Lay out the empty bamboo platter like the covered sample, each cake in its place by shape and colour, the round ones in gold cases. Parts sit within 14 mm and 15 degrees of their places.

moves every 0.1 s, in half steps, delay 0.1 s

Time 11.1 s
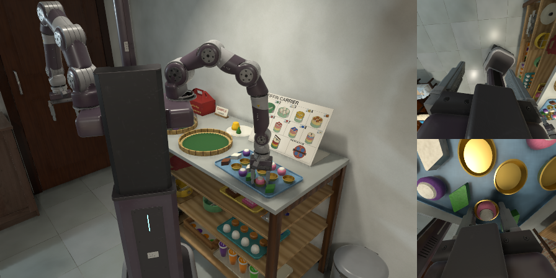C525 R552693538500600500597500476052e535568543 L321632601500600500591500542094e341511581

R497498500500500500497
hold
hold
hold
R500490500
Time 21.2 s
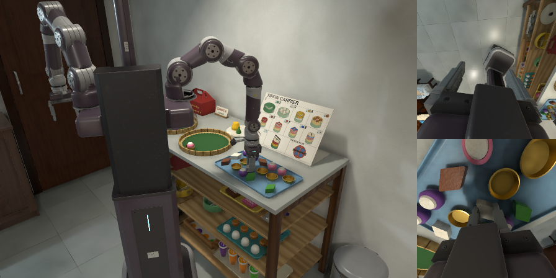C525 R545693570500600500511500401030e537566569 L321632601500600500591500542094e341511581

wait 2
R499498499
R499490499
R500480500
R499464501
R497452500
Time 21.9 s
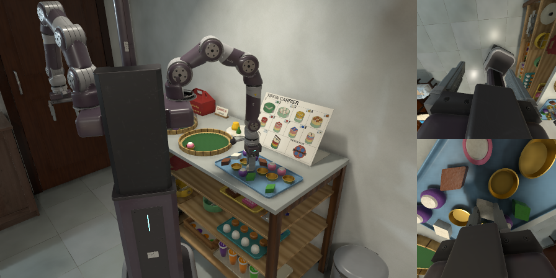C525 R545691570500600500511500401030e537562569 L321632601500600500591500542094e341511581

R499454499
R499466499e503468500 Le501500499
R500482500e506484500
Re504496502
hold
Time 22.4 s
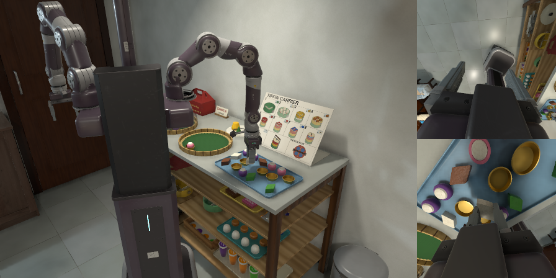C525 R545682570500600500511500401030e537555569 L320632601500600500591500542094e341511581

hold
R493486510500498500500
R485476525500496500500
R472474553500492500500e497474549 Le501500499
R460478578500490500500e493478575 Le503500497
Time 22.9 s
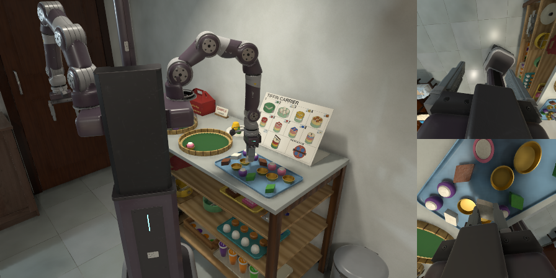C525 R544679573500600500513500401030e536552574 L321632601500600500591500542094e341512581

R451486591500486500500e478486591
R450492596500484500500e467492594 Le501500499
R448496597500482500500
R448498597500480500500
R448498597501478501500
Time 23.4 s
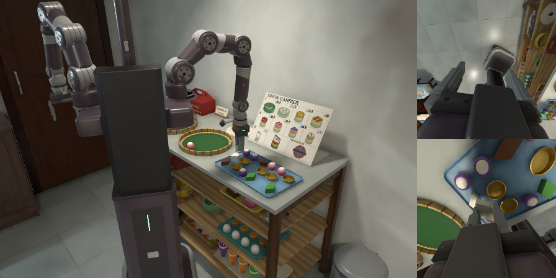C525 R531677597500600499527499404030e527550599 L321632601500600500591500542094e341512580

R449498598501478501500
R451498597503478500500
R451498597503478500500e430506559 Le501500501
R449498598500478500500e426508552 Le499500501
R451498600500478500500
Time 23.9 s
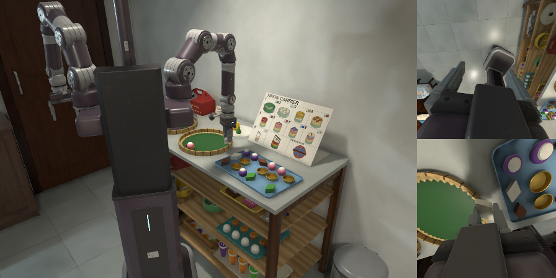C525 R518677623500600500545500411030e510551617 L321632601500600500591500542094e341512580

R451496600501478499500
R449498598501480501500
R448500597501482501500
R448504597501482501500
R451510594501484501500
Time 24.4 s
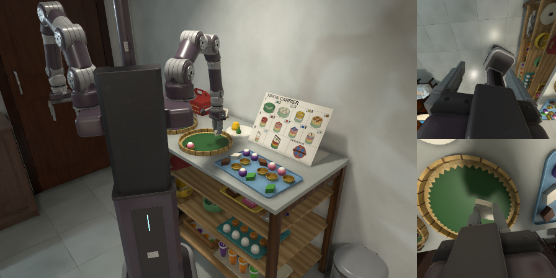C525 R506677648501600499560499420030e495554629 L320632601500600500591500542094e341512580

R454518589501486501500
R465534568503488500500
R477548546503492500500
R489552524
R497548508
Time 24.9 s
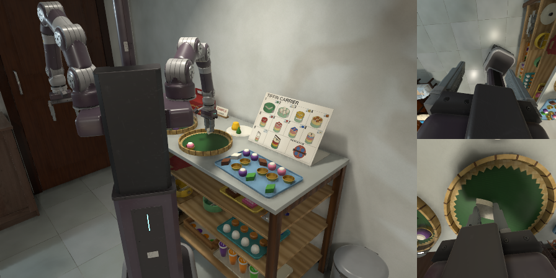C525 R497686666501600499568499427030e487568636 L320632601500600500591500542094e341512580

R500536500
R501522499
R501508499
hold
hold
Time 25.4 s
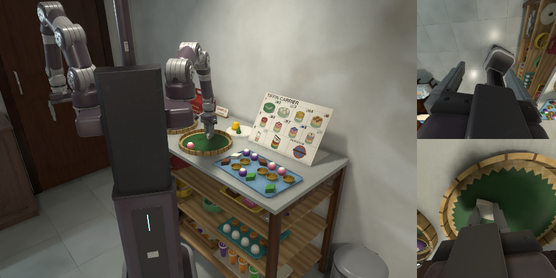C525 R497692667500600500568500427030e487573636 L320632601500600500591500542094e341512580

hold
hold
hold
R502500496
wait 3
R499498499500500500512
hold
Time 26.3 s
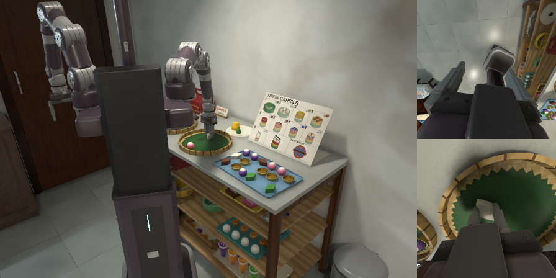C525 R497693667500600500568500427030e488573636 L320632601500600500591500542094e341512580

hold
R501498499
R501488499
R501472499
R509452486500504500500
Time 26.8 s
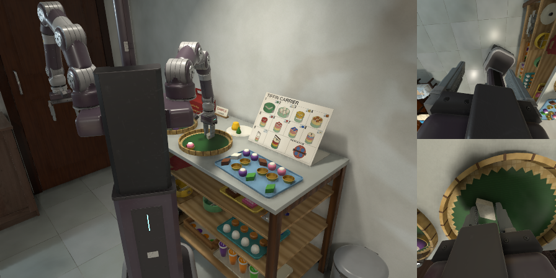C525 R497690667500600500568500427042e488571636 L320632601500600500591500542094e341512580

R525438466500512500500
R545442442500520500500
R560458423499528501500
R567478413499532501500
R571490412500536500500
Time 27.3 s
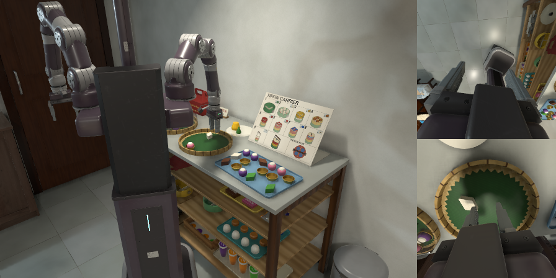C525 R508678652500600500553501415042e497556629 L320632601500600500591500542094e341512580

R571496412499538499500
R567498413497538500500
R564498416499538499500
R563500418499540499500
R563500420500540500500
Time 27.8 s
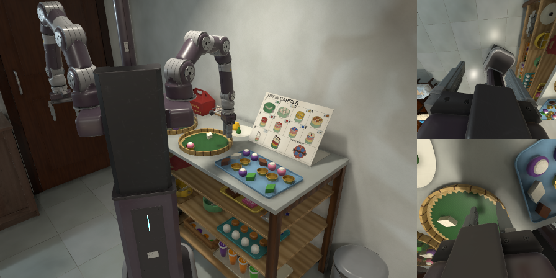C525 R525678631500600500522500402042e513553617 L320632601500600500591500542094e341512580

R561500419499540501500
R561500419499538499500
R563500418499538499500
R564498416499538499500
R567498413499538499500
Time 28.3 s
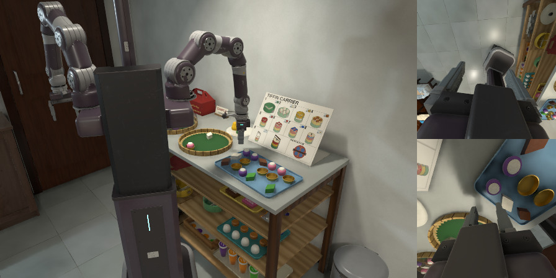C525 R541678610500600500488500401042e526553601 L321632601500600500591500542094e341512580

R570502411499538499500
R570504408500536500500
R567508413500532500500
R563514418499528499500
R551518434499520499500
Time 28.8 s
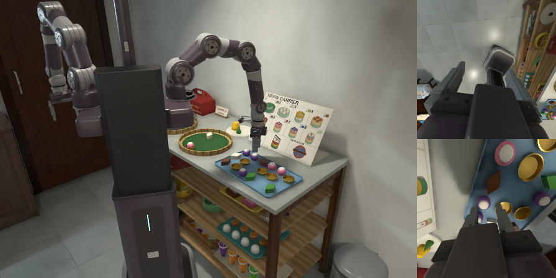C525 R558680589499600501459500409042e536556582 L321632601500600500591500542094e341512580

R531522457499512499500
R514518479499506499500
R505510493
hold
R499498499
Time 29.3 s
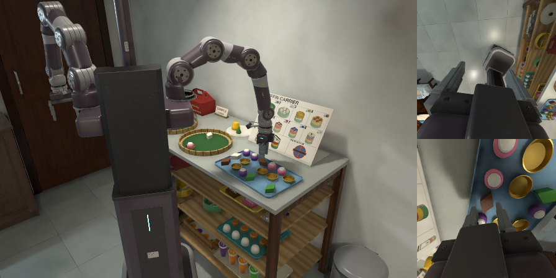C525 R563684583500600500454500411042e539561578 L321632601500600500591500542094e341512580

hold
hold
hold
R497498500
hold
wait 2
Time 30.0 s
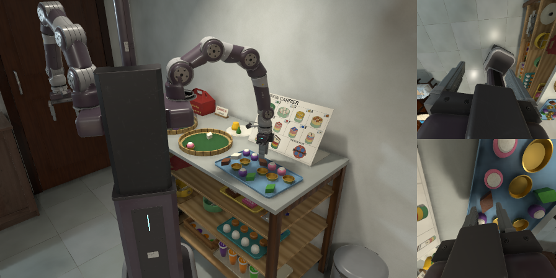C525 R563683583500600500454500411042e539561578 L321632601500600500591500542094e341512580

R499512499
R499528499
R499538499
R499538499
R499528499
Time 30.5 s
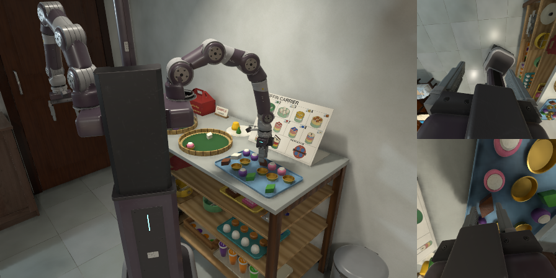C525 R563691583500600500454500411042e539567578 L321632601500600500591500542094e341512580

R499516499500500500487
R500506500
R497504500
hold
hold
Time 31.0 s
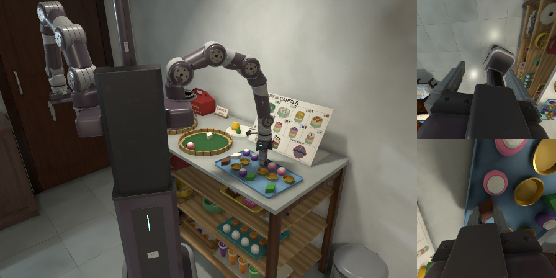C525 R563693583500600500454500411030e540570578 L321632601500600500591500542094e341512580

hold
R499498499
R499490499
R499480499
R499464501
R497450500
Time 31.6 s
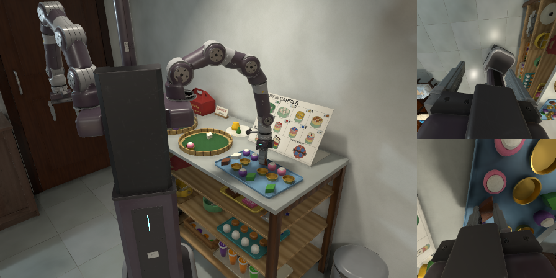C525 R563689583500600500454500411030e539566578 L321632601500600500591500542094e341512580

R499454499
R499466499
R500482500
hold
hold
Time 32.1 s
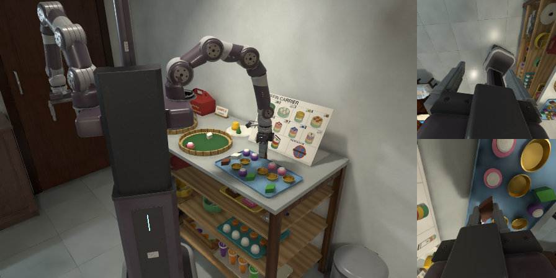C525 R563682583500600500454500411030e538560578 L321632601500600500591500542094e341512580

R499498499
R497496500
R488486505500496500500
R474476516500492500500
R448474535500486500500
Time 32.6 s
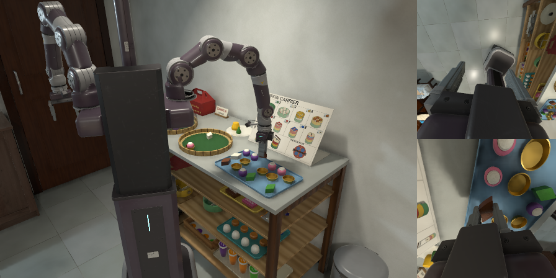C525 R560680584500600500456500410030e537557579 L321631601500600500591500542094e341512580

R424478551500480500500
R411484560500474500500
R406492563500468500500
R404496564500464500500
R406498563500462500500e442494564 Le499500501
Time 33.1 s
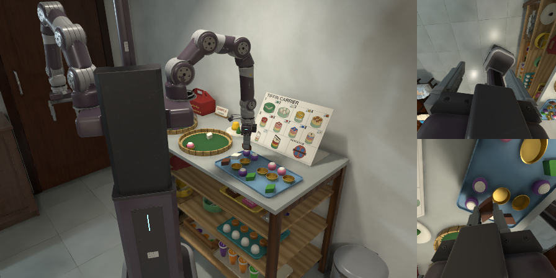C525 R539677600501600500479500402030e528550594 L321632601500600500591500542094e341512580

R407500561501462501500e439496567
R408500560501462501500e450496576 Le499498501
R409500557500462500500e453496582 Le501500499
R412500555500460500500
R413500556500460500500
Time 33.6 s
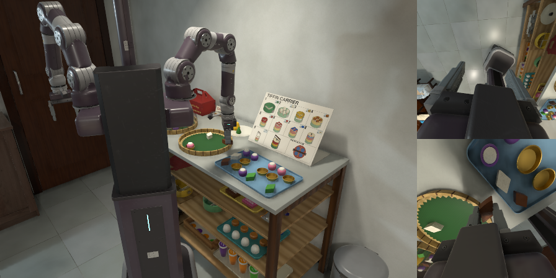C525 R516677616501600500513500401030e513549613 L321632601500600500591500542094e341512581

R413500559501460501500
R411500560501462501500
R410498562501462501500
R407500561500462500500
R407504561500464500500e407508529 Le500502500
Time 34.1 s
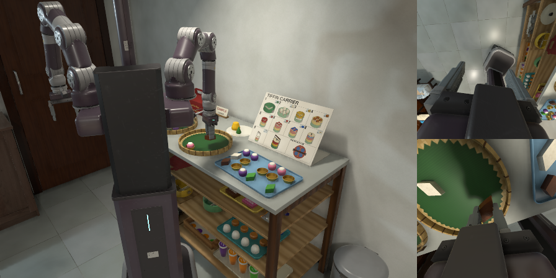C525 R493677632500600500546500411030e490550627 L320632601500600500591500542094e341512581

R410510562500468500500e408518509 Le499500501
R415516562500472500500e416528501 Le497500503
R430532548500478500500
R449548531501486501500
R475554517501492501500
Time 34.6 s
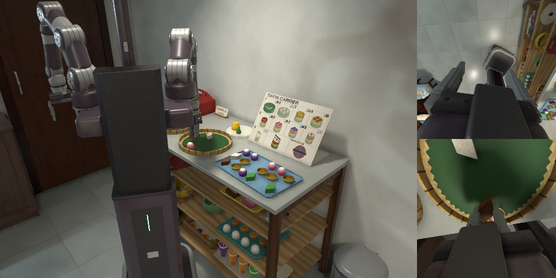C525 R473684645501600499565499424030e472558630 L320632601500600500591500542094e341511581

R493550507
R500538500
R501522499
R501510499
hold
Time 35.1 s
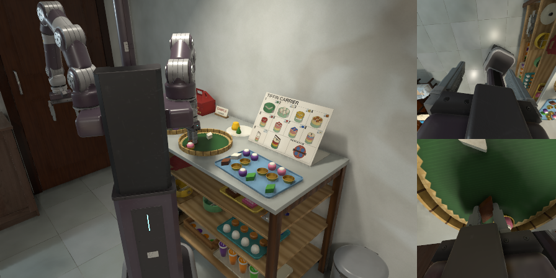C525 R472692646500600499566499425030e471567632 L320632601500600500591500542094e341511581

hold
hold
R501500499501500501512
hold
R501500499500500500500
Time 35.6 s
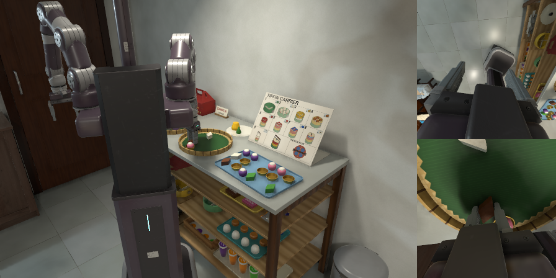C525 R472693646500600500566500425042e472567632 L320632601500600500591500542094e341511581

hold
R499488499
R499470499
R509450486500502500500
R527436464500504500500
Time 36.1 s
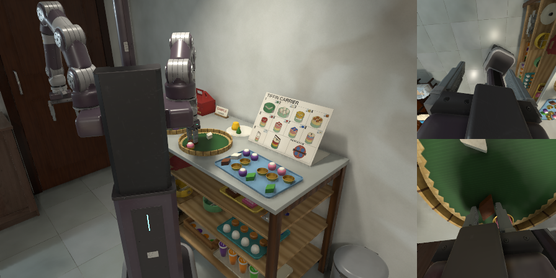C525 R473687645500600500565500424042e472561631 L320632601500600500591500542094e341511581

R546442438500508500500e538440462
R560460420500510500500e550460445
R567480408500510500500e563476453 Le500500500
R570492405499512501500e574488465
R569498406499514501500e579494462 Le497498503
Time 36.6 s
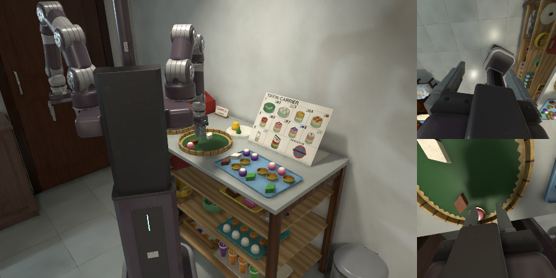C525 R487678626500600501559501419042e486551621 L320632601501600500591500542094e341511581

R569500406499514499500
R569500406499514499500
R569498404499514499500
R569500404499516499500
R569500404499518499500
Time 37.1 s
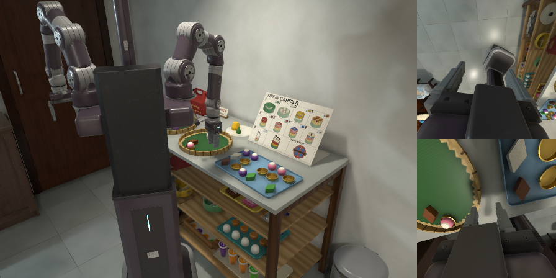C525 R505678602499600501548501412042e508551604 L320632601500600500591500542094e341511581

R569500406499516499500
R567500405499516499500
R567500405499516499500
R567500405499518499500
R567500408499518499500
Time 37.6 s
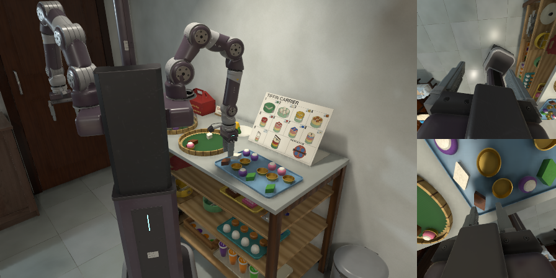C525 R522678578499600501535501406042e524551578 L321632601500600500591500542094e341511581

R567498408499516499500
R569498406499516499500e505504414 Le501500499
R570500408499516499500e486510423 Le500500500
R569500409499514499500e484514430 Le499500501
R572496409501514499500
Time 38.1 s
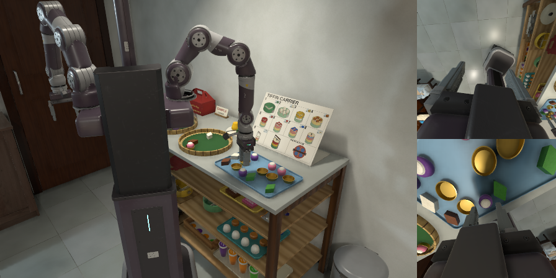C525 R540678554500600501521501402042e526552556 L321631601500600500591500542094e341511581

R567500405500512500500
R569502404497512500500
R567508408497512500500
R561514416497510500500
R548520434499506499500
